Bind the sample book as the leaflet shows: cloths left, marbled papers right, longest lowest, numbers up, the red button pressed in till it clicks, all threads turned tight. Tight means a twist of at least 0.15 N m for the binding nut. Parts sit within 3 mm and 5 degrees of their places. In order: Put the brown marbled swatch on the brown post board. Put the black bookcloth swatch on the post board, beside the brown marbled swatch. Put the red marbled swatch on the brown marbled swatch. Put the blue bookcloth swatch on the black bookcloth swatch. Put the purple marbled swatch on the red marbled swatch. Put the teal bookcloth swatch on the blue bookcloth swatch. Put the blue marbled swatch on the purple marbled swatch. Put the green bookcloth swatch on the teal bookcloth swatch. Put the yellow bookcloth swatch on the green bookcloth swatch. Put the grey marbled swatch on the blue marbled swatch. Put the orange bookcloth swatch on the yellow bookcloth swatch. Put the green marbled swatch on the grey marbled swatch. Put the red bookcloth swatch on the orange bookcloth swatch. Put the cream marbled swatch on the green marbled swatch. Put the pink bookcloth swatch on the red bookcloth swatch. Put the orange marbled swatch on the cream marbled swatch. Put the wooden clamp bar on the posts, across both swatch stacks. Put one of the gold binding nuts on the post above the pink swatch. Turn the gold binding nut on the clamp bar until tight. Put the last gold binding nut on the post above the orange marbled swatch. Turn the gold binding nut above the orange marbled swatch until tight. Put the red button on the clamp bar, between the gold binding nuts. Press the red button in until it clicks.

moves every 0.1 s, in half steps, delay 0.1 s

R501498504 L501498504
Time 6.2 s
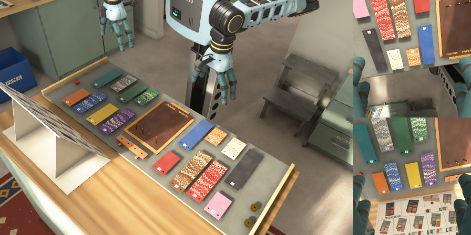C546 R458632475500600500565500424112t519434631i519566631m481566631r481434631e447589550 L541634414500600500435500576112t519566631i519434631m481434631r481566631e603581459

B500504503
B500513510
R503500501 B500526519
B500538528
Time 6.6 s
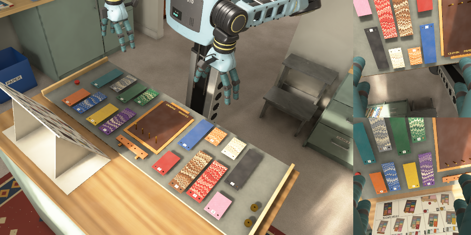C546 R461632473500600500567500425112t519434631i519566631m481566631r481434631e449589548 L544633413501600500434501575112t519566631i519434631m481434631r481566631e606581458

B500547534
B499551537
L504500499 B499551537
B499546534
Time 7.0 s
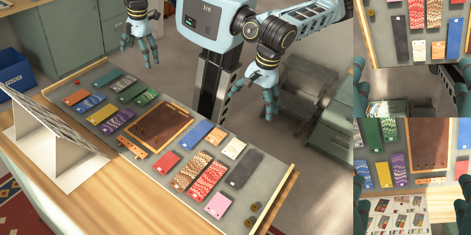C546 R484633448500600501574501432112t519434631i519566631m481566631r481434631e462589526 L573635397500600500427500568112t519566631i519434631m481434631r481566631e627581451

B500538528
B500526519
B500513509
hold
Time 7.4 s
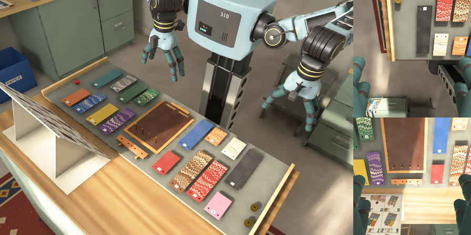C546 R502632434499600501578501438112t519434631i519566631m481566631r481434631e475589507 L594634390500600500422500563112t519566631i519434631m481434631r481566631e646581446

hold
hold
hold
hold
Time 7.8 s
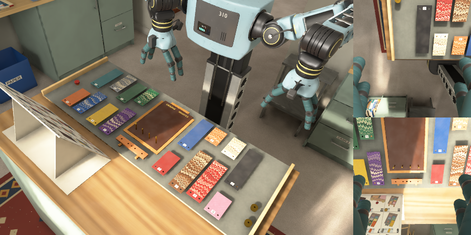C546 R500632435500600500578500438112t519434631i519566631m481566631r481434631e476589507 L593634391500600500422500563112t519566631i519434631m481434631r481566631e647581446

hold
hold
hold
hold
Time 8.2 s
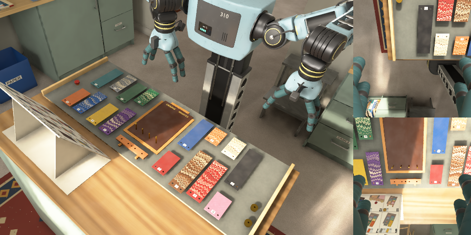C546 R502632434500600501578501438112t519434631i519566631m481566631r481434631e477589506 L594634390500600500422500563112t519566631i519434631m481434631r481566631e647581446

hold
hold
hold
R499506503e502508499 L499504503e498506497
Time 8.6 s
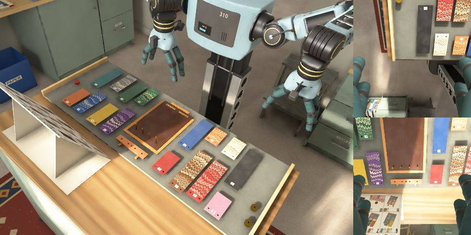C546 R502632435500600500578501438112t519434631i519566631m481566631r481434631e477589506 L594634390500600500422500563112t519566631i519434631m481434631r481566631e647581446

R498518504e502522499 L499518506e498520497
R499536506e501538497 L499536506e498536497
R499554506e499552498 L501554504e501550497
R499564503e499558498 L499562503e499556496
